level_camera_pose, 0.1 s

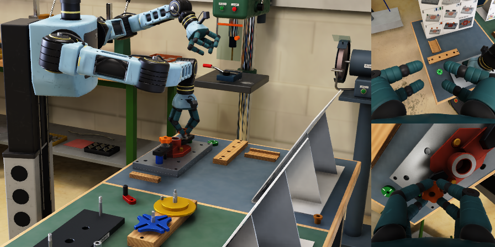R 11 569 1813, 0 100 0, -92 0 -40, 4, tips 20 -7 126, 19 13 129, -19 13 129, -19 -17 130. L 103 323 1989, 54 67 -52, -69 0 -72, 29, tips 19 23 109, 19 -23 109, -19 -23 109, -19 22 109. Base. Camera 655, 1 29 96, 100 -3 0
R503642703500600500408500460004t500500500i500500500m500500500r500500500 L526581747554567448431500428029t500500500i500500500m500500500r500500500 B500500500

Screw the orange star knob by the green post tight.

R503642704500600500403500524000t499501499i500482491m500483491r500522490 Lt500499500
